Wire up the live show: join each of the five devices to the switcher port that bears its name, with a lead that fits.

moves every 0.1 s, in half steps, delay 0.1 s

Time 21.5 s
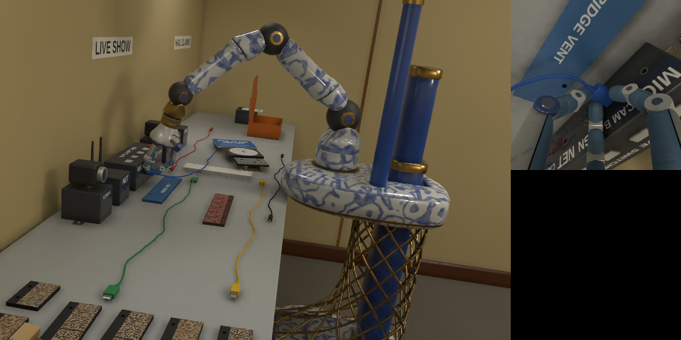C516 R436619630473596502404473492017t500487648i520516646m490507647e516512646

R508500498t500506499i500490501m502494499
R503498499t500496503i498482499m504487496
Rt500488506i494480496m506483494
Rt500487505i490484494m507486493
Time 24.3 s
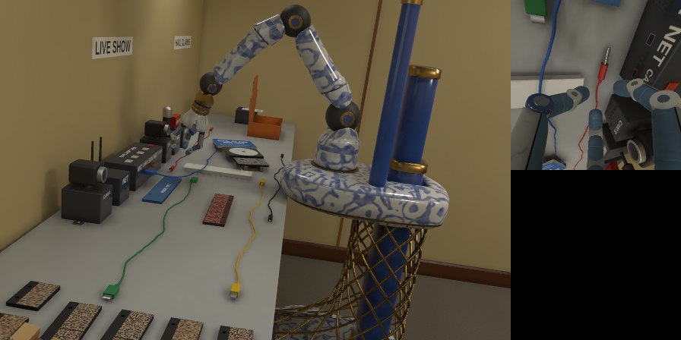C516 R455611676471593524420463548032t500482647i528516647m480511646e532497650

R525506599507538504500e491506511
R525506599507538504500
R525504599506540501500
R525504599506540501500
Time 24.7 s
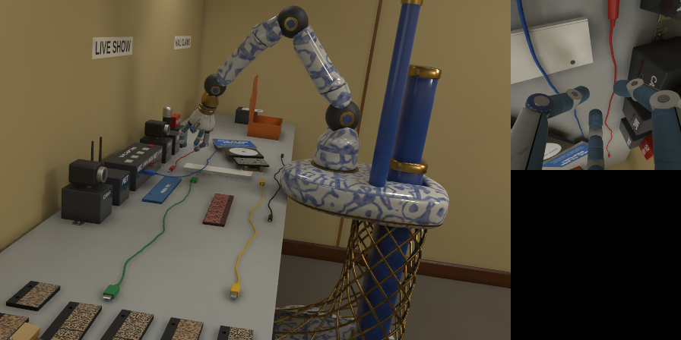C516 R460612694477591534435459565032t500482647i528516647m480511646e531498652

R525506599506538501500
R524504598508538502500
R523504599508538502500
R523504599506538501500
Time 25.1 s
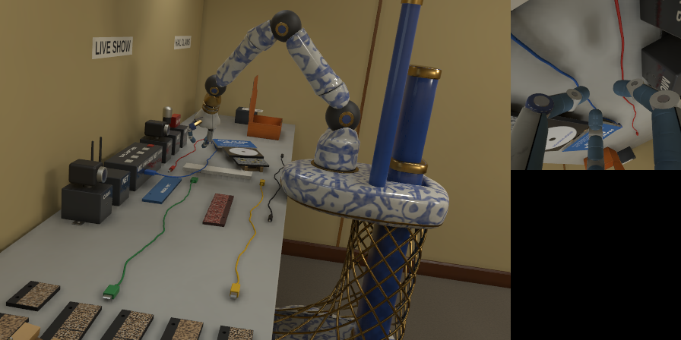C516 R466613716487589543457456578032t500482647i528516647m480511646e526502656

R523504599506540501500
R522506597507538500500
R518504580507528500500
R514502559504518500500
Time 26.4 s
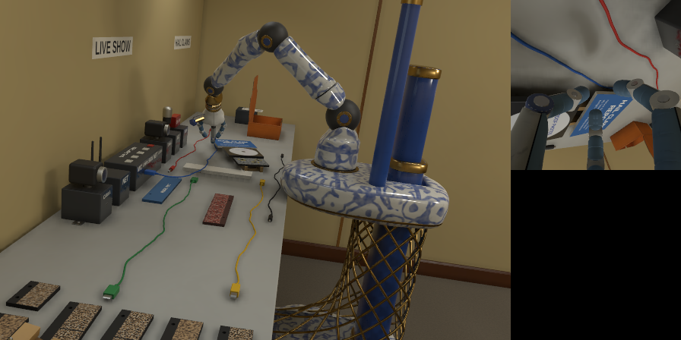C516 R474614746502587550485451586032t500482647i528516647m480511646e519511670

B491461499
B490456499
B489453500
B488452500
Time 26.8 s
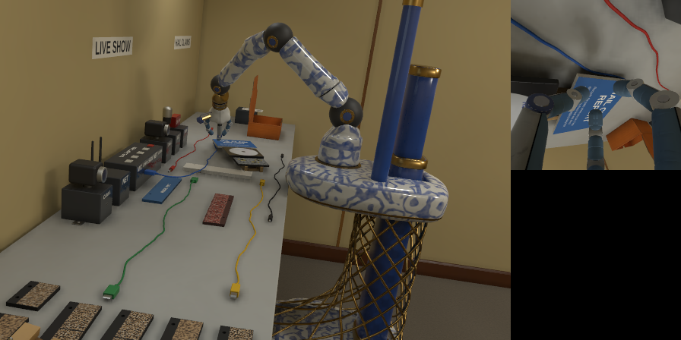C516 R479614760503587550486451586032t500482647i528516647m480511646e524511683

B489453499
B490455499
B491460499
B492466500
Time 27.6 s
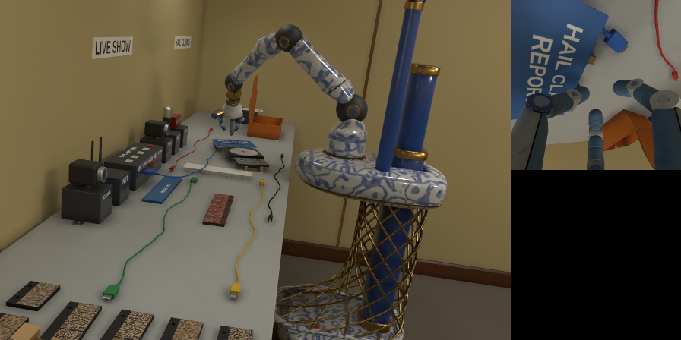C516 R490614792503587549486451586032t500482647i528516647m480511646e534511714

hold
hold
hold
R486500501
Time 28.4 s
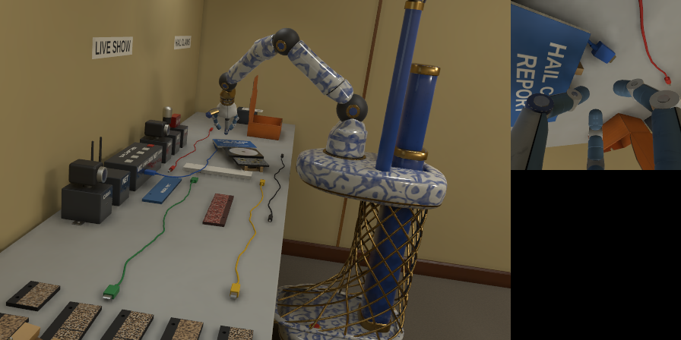C516 R482614792503587549486451586032t500482647i528516647m480511646e532514715

R459502503
R480500502
hold
hold
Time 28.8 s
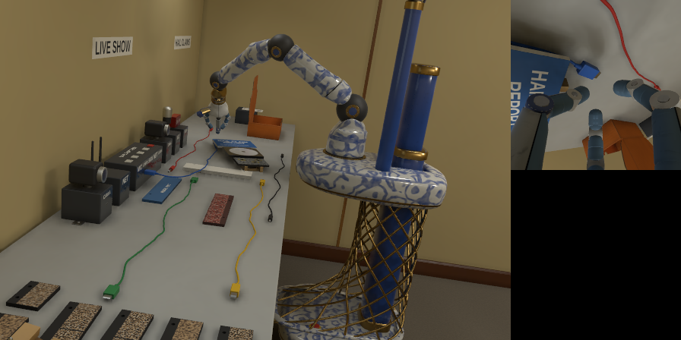C516 R475615793503587549486451586032t500482647i528516647m480511646e528520717

R500500500
R499500497
R500500496 B500498500
R501498494 B501497500
R502500492 B502495500
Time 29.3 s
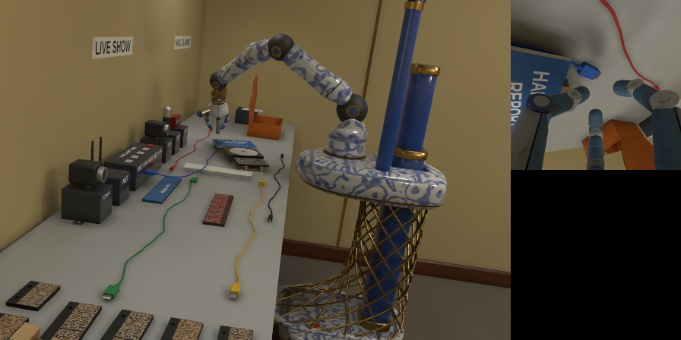C516 R475615793503587550486451586032t500482647i528516647m480511646e529520717

R503500488 B502494500
R502500485 B502493500
R503498483 B502492500
R502500480 B502491500
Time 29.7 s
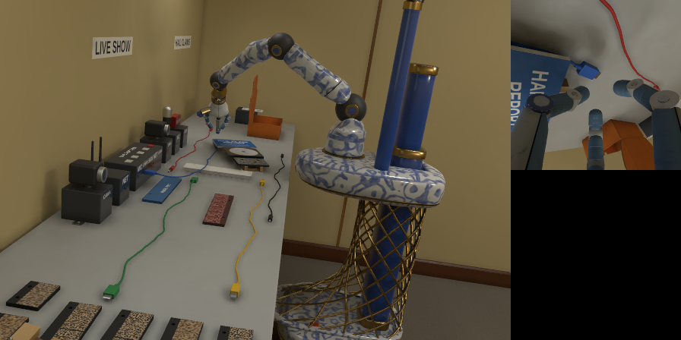C516 R475615793503587550486451586032t500482647i528516647m480511646e528519718

R505500480 B502489500
R504498477 B503488500
R505500475 B504487500
R504500474 B504487500
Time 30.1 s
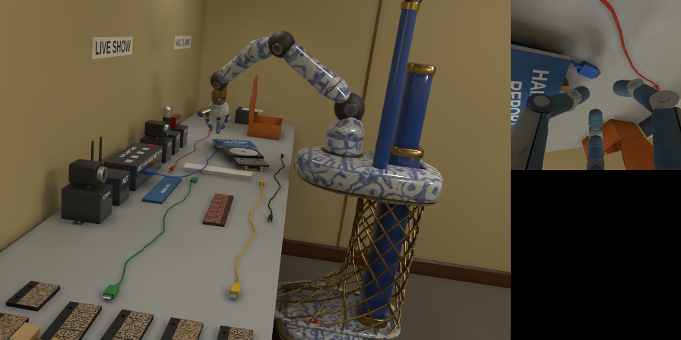C516 R475614793502587550486451586032t500482647i528516647m480511646e528517719

R505500473 B504486500
R506498471 B504486500
R505500468 B504485500
R506500466 B504484500
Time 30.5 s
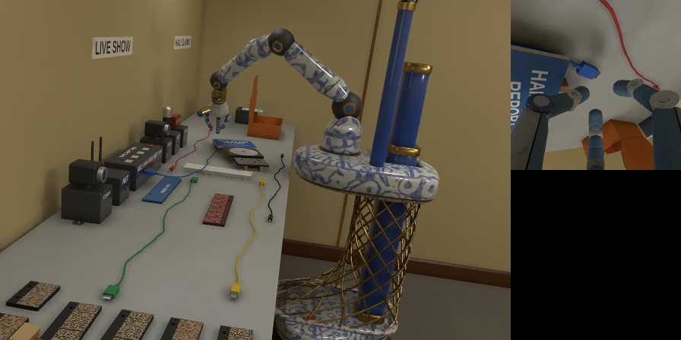C516 R475614793502587550486451586032t500482647i528516647m480511646e528515721

R506500466 B504483500
R507500469 B504483500
R505500468 B504484500
R505498468 B504484500
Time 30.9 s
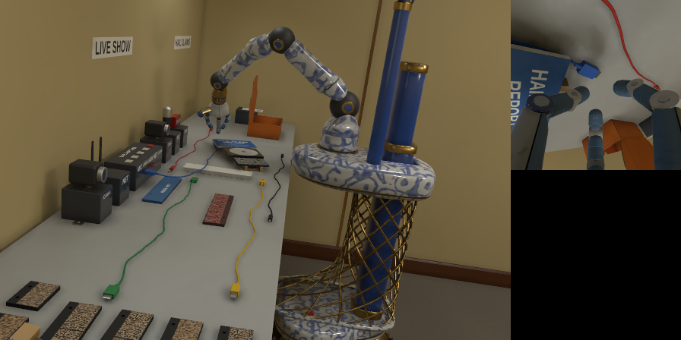C516 R475615793502587550486451586032t500482647i528516647m480511646e529513723

R506498466501500498500 B505484500
R506500466 B505483500
R505500468 B504484500
R507500469 B504484500
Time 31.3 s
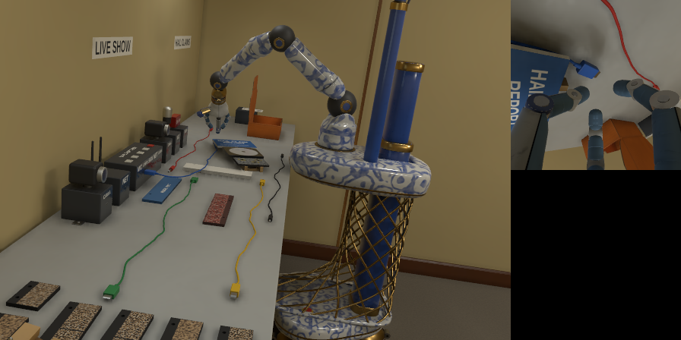C516 R475615793503587550485451586032t500482647i528516647m480511646e529512726

R507498469 B504485500
R506500471 B504485501
R505500473 B504486500
R504500474 B503487500
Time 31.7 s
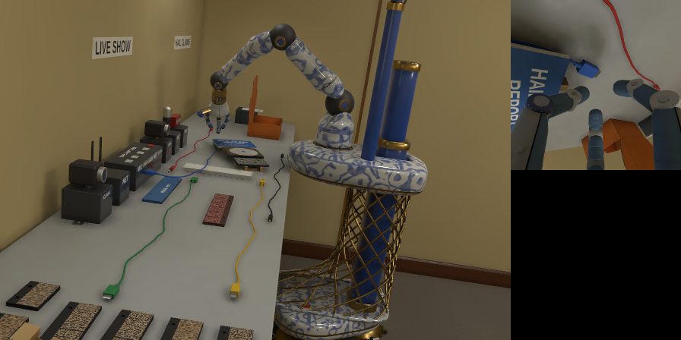C516 R475615793503587550485451586032t500482647i528516647m480511646e529511728

R503500476 B503488500
R504500477 B503489500
R505500480 B503489500
R504500481 B502491500
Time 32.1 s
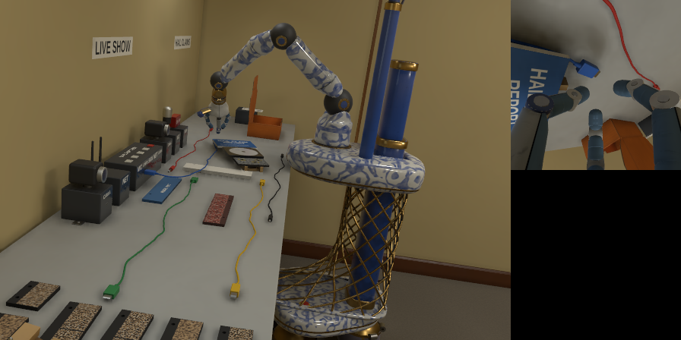C516 R475615793503587550485451586032t500482647i528516647m480511646e530510730

R503498483 B502492500
R502498485 B502493500
R502500489 B502494500
R501500494 B501496500
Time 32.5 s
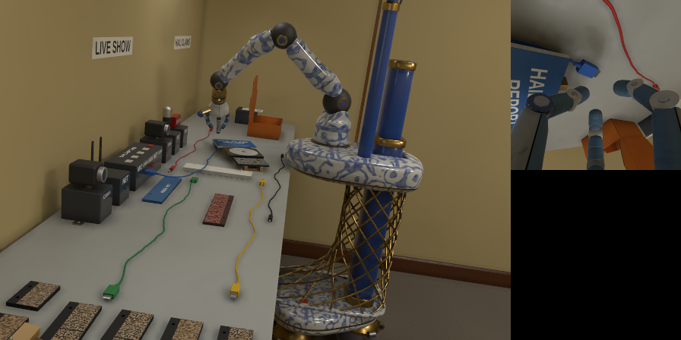C516 R475615793503587550485451586032t500482647i528516647m480511646e530509732

R501500494 B501497500
hold
hold
hold
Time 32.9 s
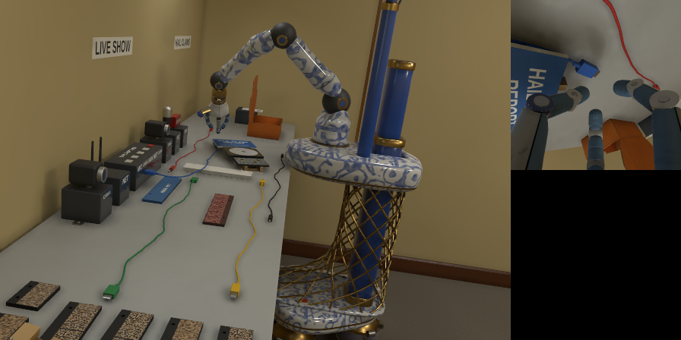C516 R475615793503587550485451586032t500482647i528516647m480511646e530509733

hold
hold
R501504503486500501500
R501508505474498501500
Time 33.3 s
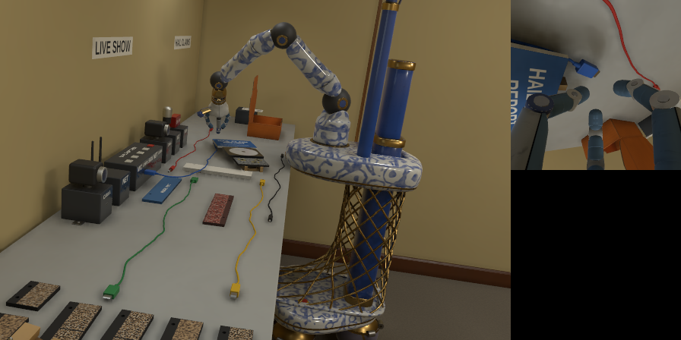C516 R475615793503587549485452586032t500482647i528516647m480511646e530509733

R504508509467498501500
R503508506462498501500
R500508507462498501500
R499508509461498503500
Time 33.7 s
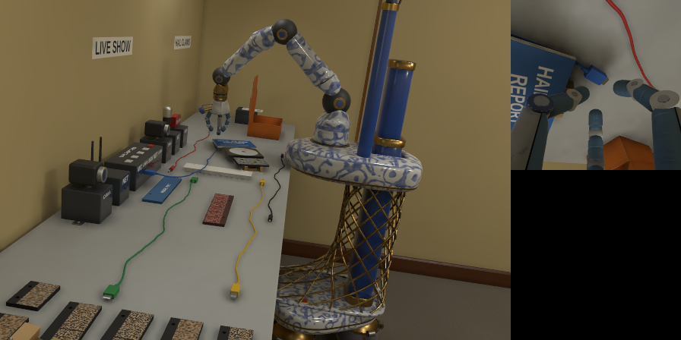C516 R475617794502597523484477596032t500482647i528516647m480511646e532506751

R502510508461498503500
R500510507462498501500
R500510507461498500500
R500510507461498500500
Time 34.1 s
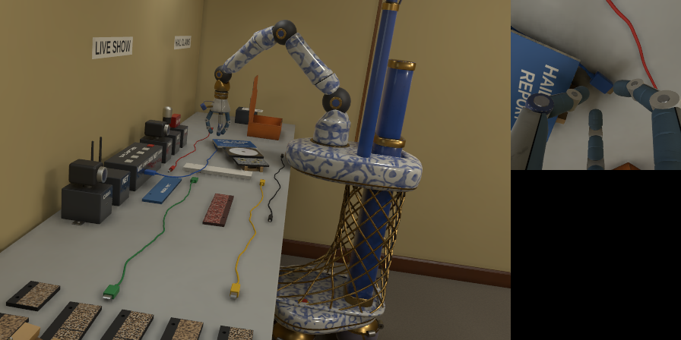C516 R476619795501600496483504598032t500482647i528516647m480511646e533508766

R502512508462498501500
R501514505464498502500
R501522503471498502500
R502528501481498500500
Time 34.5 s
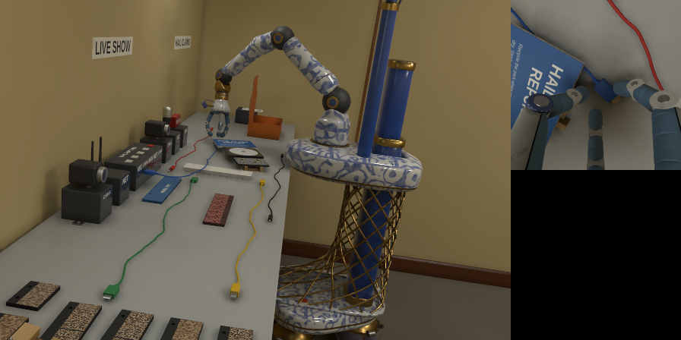C516 R476622795500596474481526595032t500483647i528516647m480511646e532512777

R501528498490500501500
R501522498
R501512498
hold
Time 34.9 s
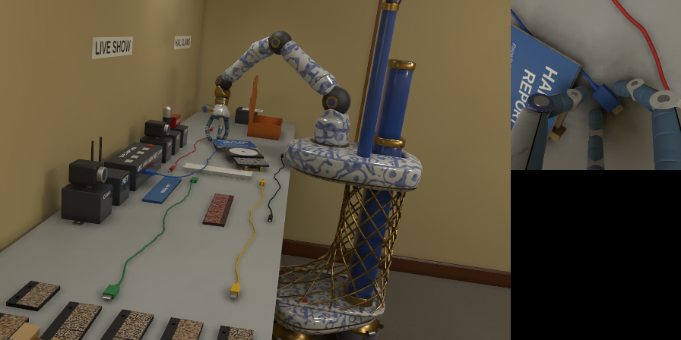C516 R476627795500594467481532593032t500483647i528516647m480511646e531517782

R500500500
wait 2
R500502500
R500504500
hold
Ri500501500m500501501
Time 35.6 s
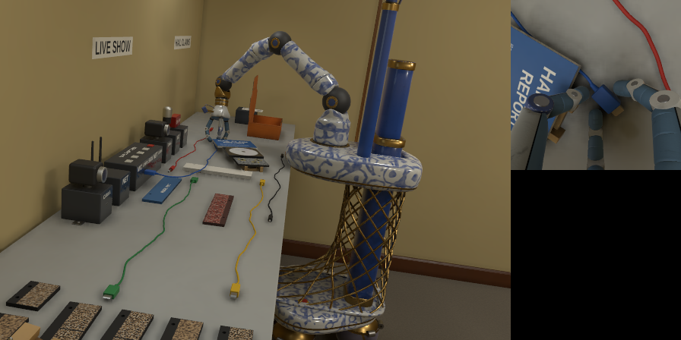C516 R476628795500595467481532593032t500483647i528515647m480511646e531518782

Ri499501500m500502502
Ri499502500
Ri492496500
Rm513494500
Rm514494501
hold
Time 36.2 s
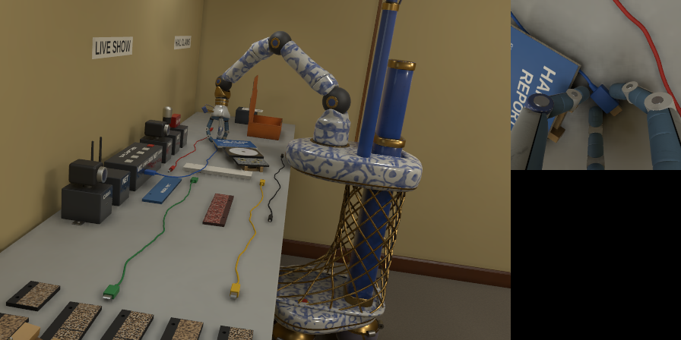C516 R476628795500595468481532593023t500483647i522513647m486508648e531518782

Ri497498499
Ri493497498
Ri490496497
R501502498i487496496
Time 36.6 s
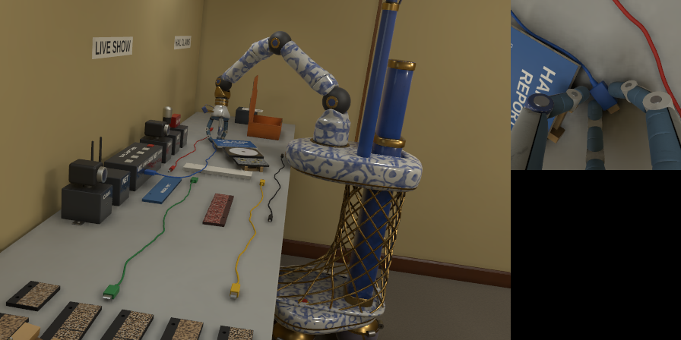C516 R476628795500595468481532593020t500483647i523512647m491504649e531518782

Ri485496495
Ri484497494
Ri483497493
hold
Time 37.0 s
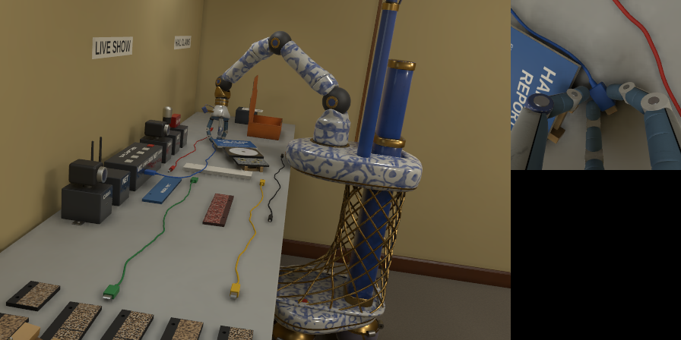C516 R476628795499595468481532593019t500483647i519512647m489502649e531518782

hold
hold
hold
R490502501501506498500
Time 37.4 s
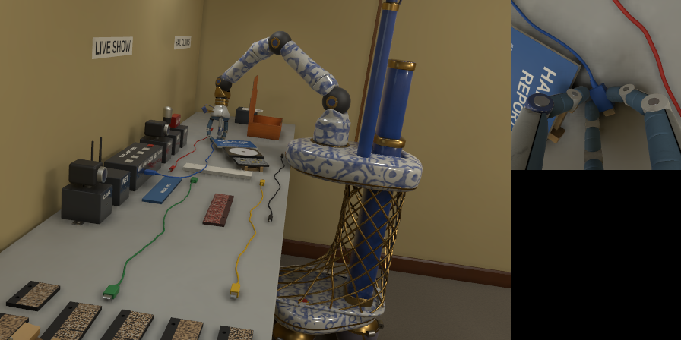C516 R476628795499595467481532593019t500483647i517513646m487501649e531518782

R479502504501512498500
R469502505500514500500
R466502506500516500500
R465502505500518500500
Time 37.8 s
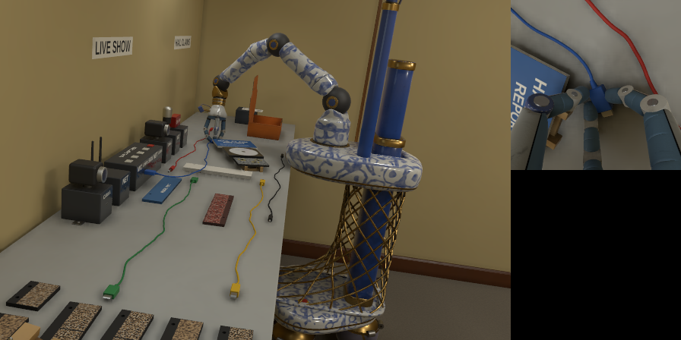C516 R471627796498595468489532594019t500483647i515512645m485500650e529519782

R465502505500516500500
R466502506500510500500
R471502502
R489502498
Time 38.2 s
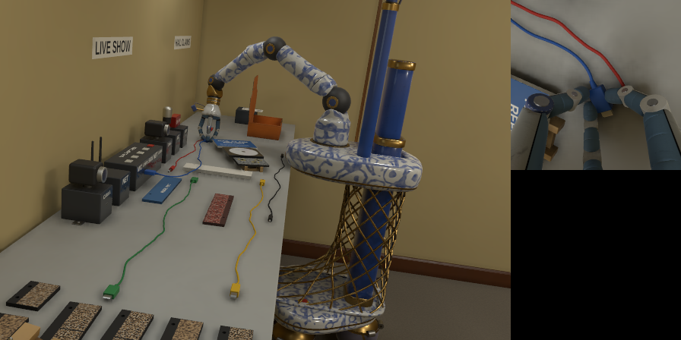C516 R464627797496595468497532595019t500483647i515512645m485500650e526524782

R505502496
R509502496
hold
hold
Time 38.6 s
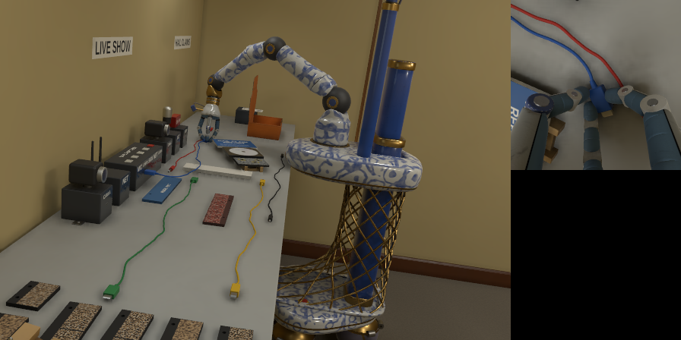C516 R464627796495595468497532595018t500483647i515512645m485500650e526524782

hold
Ri515509500m492505501
Rt500500499i514508497m487507500
Ri512507496m484509500
Ri508504500m482510502
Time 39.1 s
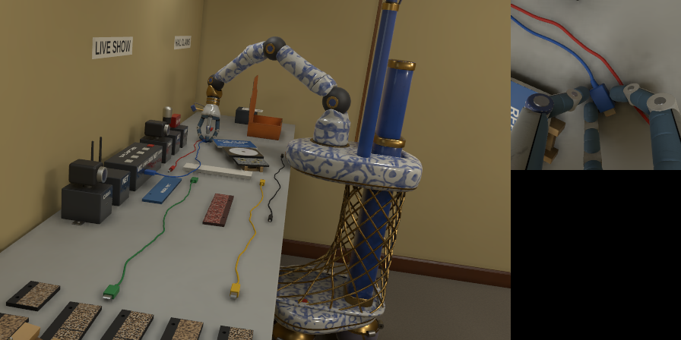C516 R464628796495595468497532595027t500483647i524517644m483502649e526523782

Ri501500502m486509504
Rt500500501i498499503m495505505
Rm507500503
Rm515497501
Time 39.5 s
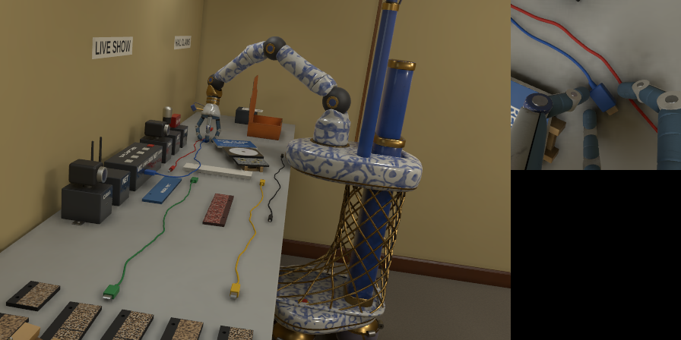C516 R464627796495595468497532595037t500483646i529520645m474505649e526523781

Ri498499500m516499500
Rm517499499
Rm508501499
R501504498m497502499
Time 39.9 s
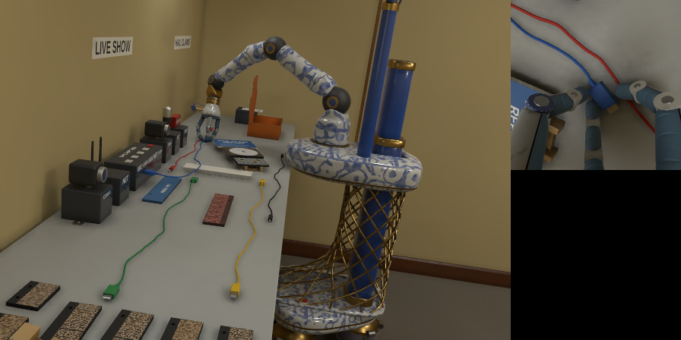C516 R464627796495595468497532595024t500483647i527519645m490502651e526523781

Rm489502500
Rm488501501
R501502498501500498500i500499501m492504499
R501490494511500497500i501498501m491509498
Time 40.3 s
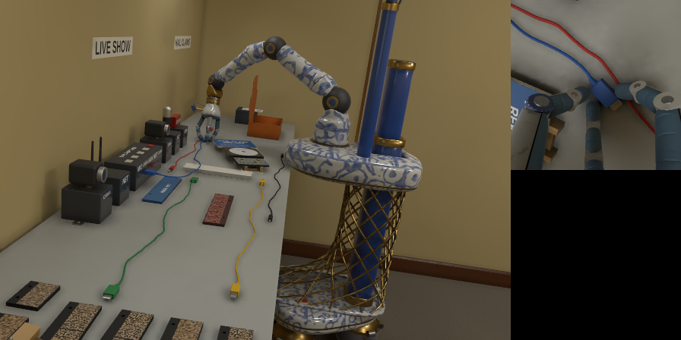C516 R464627797495595468497531595028t500483647i527519645m484503650e526523781

R499480490521500496500m492510498
R499474490529500494500i500499501m498505499
R498474492532500493500i500499501m501501499
R498476492531500495500m503499499
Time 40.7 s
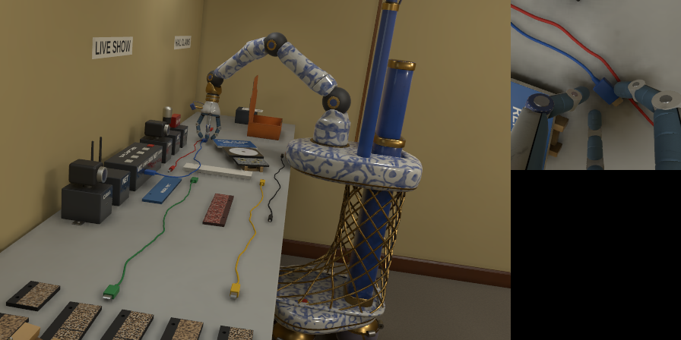C516 R464624795497598481498519598034t500483647i528517646m477512648e526518774

R498478492527500497500
R500486496515500497500
hold
hold
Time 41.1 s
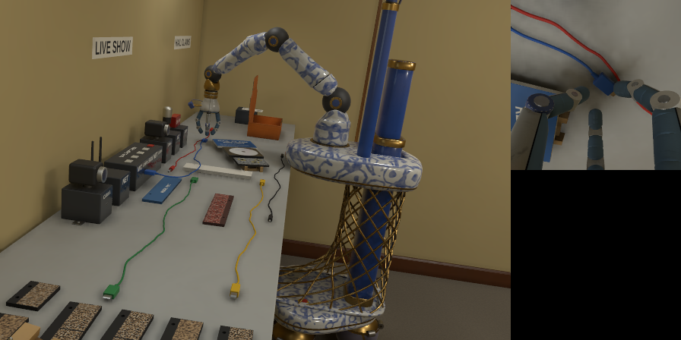C516 R464620794500600499499501600032t500483647i528516647m480511647e526514764

hold
R497510494502500501500
R494520490
R494528490
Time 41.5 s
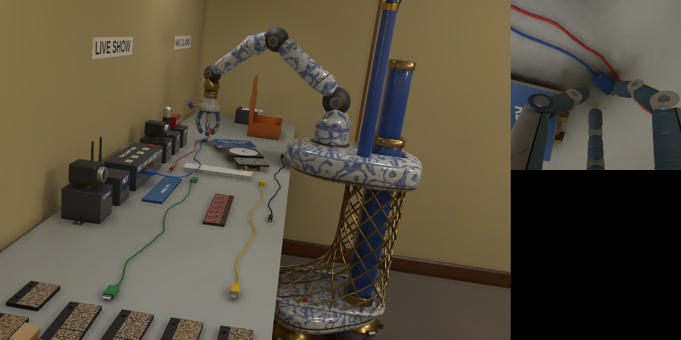C516 R464621794500600500499500600032t500483647i528516647m480511647e525515763

R497528494m500501500
R506526494
R512520495
R518512497
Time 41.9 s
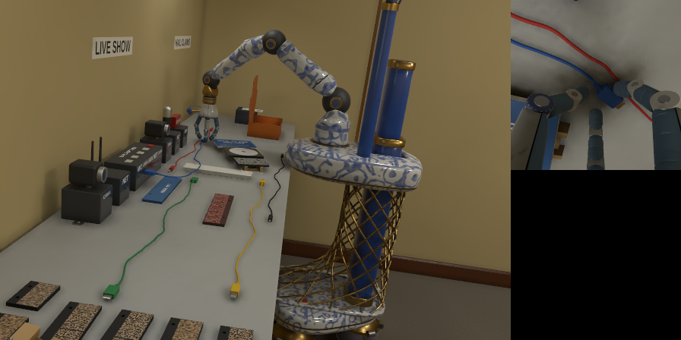C516 R464627792500600500499500600032t500483647i528516647m480511647e524517763

R522506499
R512504500
R500504504501500498500
R495504504
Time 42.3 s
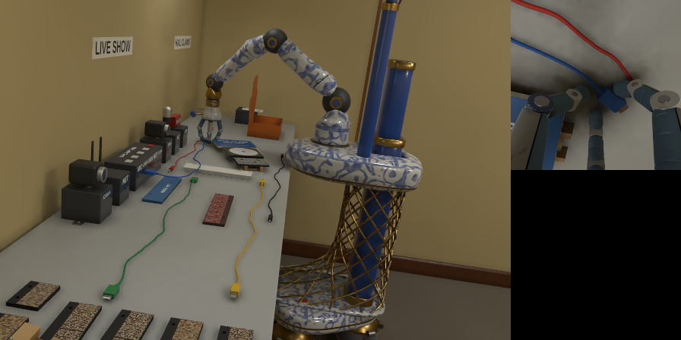C516 R467628792499600500499500600032t500483647i528516647m480512647e525516763

hold
Ri501500501
Ri502500501
Rt500500499i503500501
R499500502t500499499i504501501
R499496502i505502501
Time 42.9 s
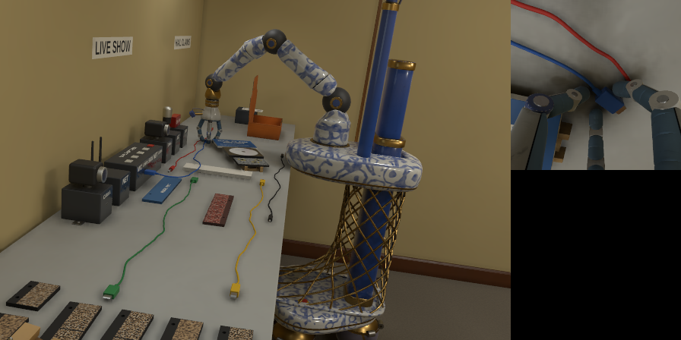C516 R466629792500600500499500600031t500483646i527515647m480512647e524516763

R501496503i505502501
Rt500500501i502501500
Rt500501501i498500499
Ri497499499
hold
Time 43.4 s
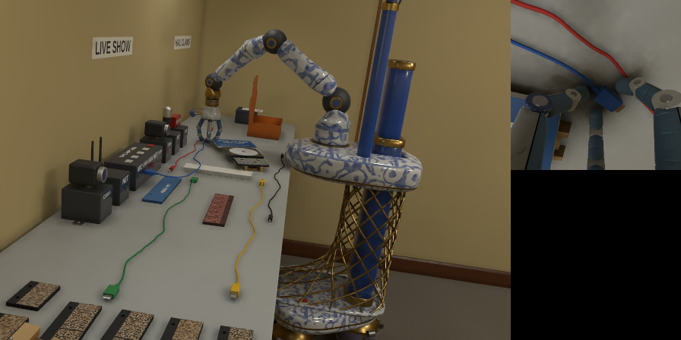C516 R467628793500600500499500600034t500482647i530517647m480512647e524516763

Rt500509500i490495500m511493500
hold
hold
Rt500503499
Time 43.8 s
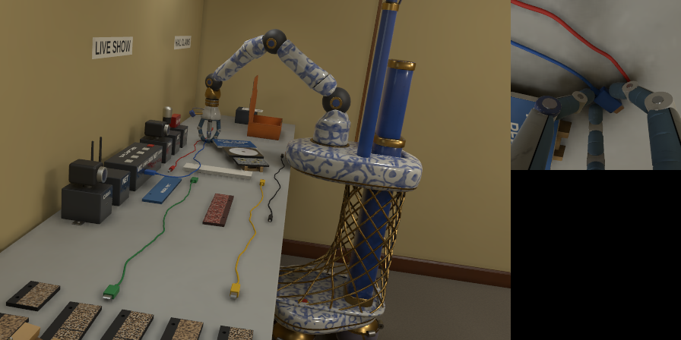C516 R467628793500600500499500600017t500490647i522513647m488506647e524516763

Rt500504499i495496499m506498498
Rt500506498i493495498m508497497
Rt500507498i490494497m510497496
Rt500507497i488493496m511496495
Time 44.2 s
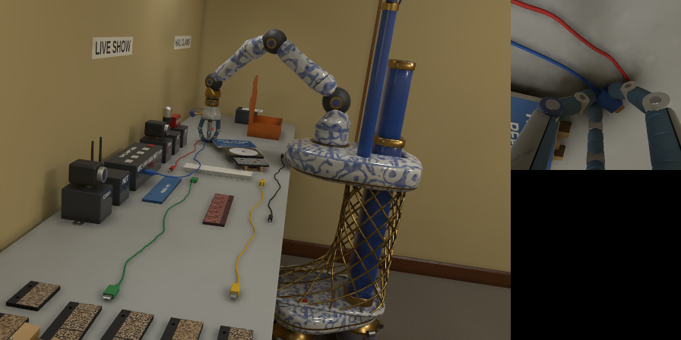C516 R467628793500600500499500600014t500492647i522512648m490505648e524516763

Ri487492494m512496494
Rt500506496i485492493m513496493
hold
hold
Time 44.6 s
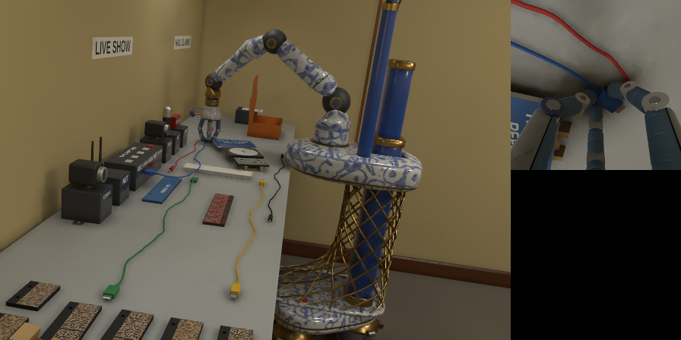C516 R467628793500600500499500600013t500492647i522512647m491505647e524516763

R500488500
R500476500t500499500i497500499m501500499
R500464500i495499498m502500499
R500460500i493499497m503500498
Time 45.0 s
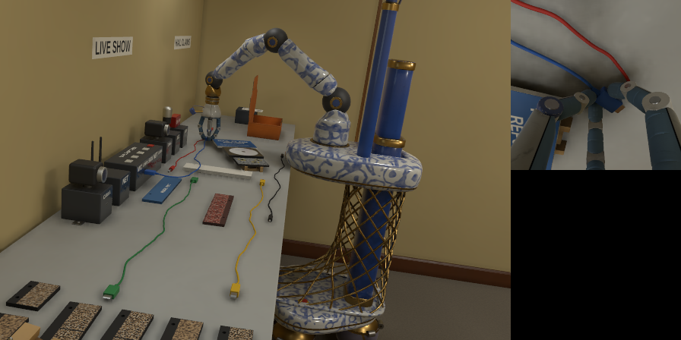C516 R467625793500600500499500600015t500491647i522512648m490505647e525515762

R500472500t500502500i491497496m506500498
R500488500t500504500i490496496m508500497
R500498500t500505499i489495495m510500496
hold
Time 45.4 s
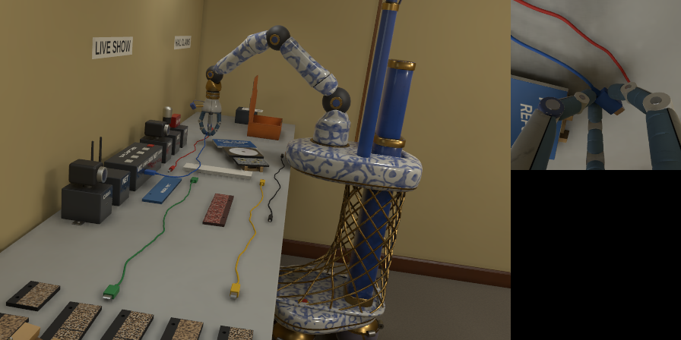C516 R466620793500600500499500600014t500492648i521513647m489505647e527512762

R501496498
R501478498500498500500
R502452497503492499500
R507424488505484499500
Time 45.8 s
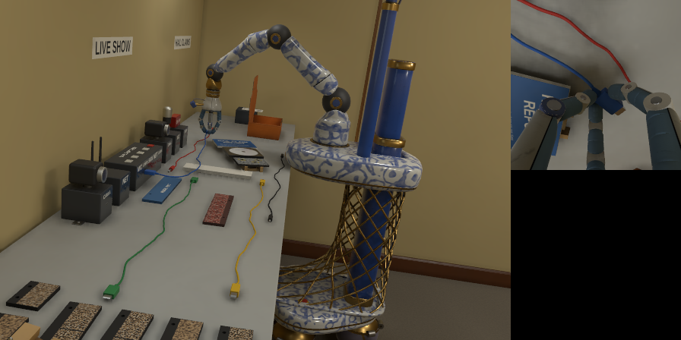C516 R467617793500600501497499600014t500492647i521513646m489506647e528511761

R514402476507476500500
R523396465509472501500
R529400455510470499500
R532404449510470499500
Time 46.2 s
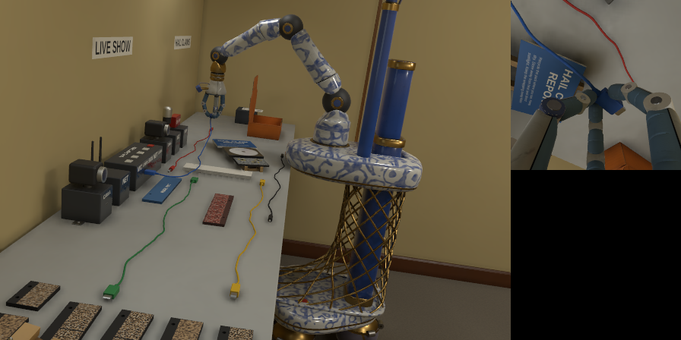C516 R470597787499600507480493598014t500492647i521513646m489506647e537501756

R534406446509470501500
R535408444509470501500
R535408441509470501500
R535410441509470501500
